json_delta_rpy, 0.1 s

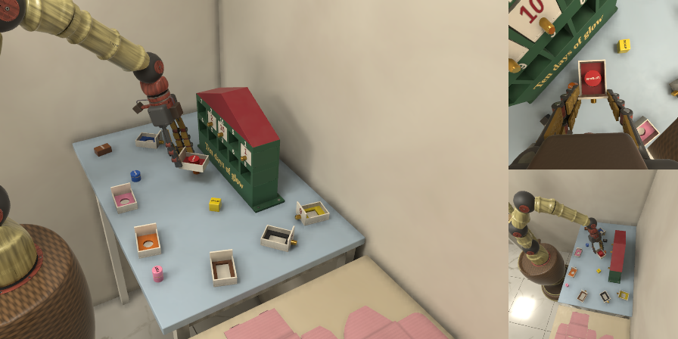R 568 -47 102, 12 -23 -97, -89 -47 0, 55. Base. Camera -149 -967 881, 61 54 -59, 67 -74 1

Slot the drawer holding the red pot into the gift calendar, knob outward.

{"arm": {"position": {"x": 3.5, "y": -8.0, "z": 3.1}, "rotation": {"roll": -0.1, "pitch": 0.1, "yaw": 8.6}, "grip": 0.39}}
